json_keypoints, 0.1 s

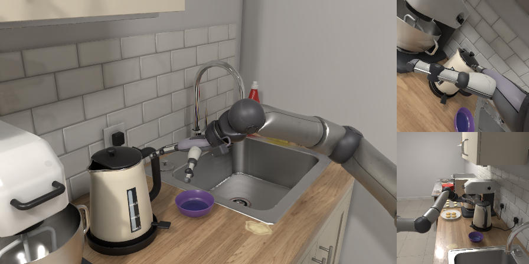R 510 -404 1114, 22 0 -98, 77 -62 18, 81, tips 93 -9 55, 22 121 81, 4 129 86, -15 122 82. Camera 579 280 1493, -14 -92 -37, -99 15 1
{"arm": {"points": [483.0, -403.9, 1230.7, 471.0, -373.1, 1104.8, 548.1, -435.3, 1122.4], "thumb": [93.1, -9.3, 55.4], "index": [22.3, 120.8, 81.0], "middle": [3.7, 128.5, 86.0], "ring": [-14.7, 121.7, 81.7]}}

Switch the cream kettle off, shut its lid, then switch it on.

{"arm": {"points": [457.7, -404.0, 1174.8, 439.3, -375.5, 1049.2, 520.6, -432.7, 1064.5], "thumb": [93.4, -9.7, 55.3], "index": [22.4, 121.0, 80.3], "middle": [3.7, 128.9, 85.3], "ring": [-14.4, 121.5, 82.0]}}
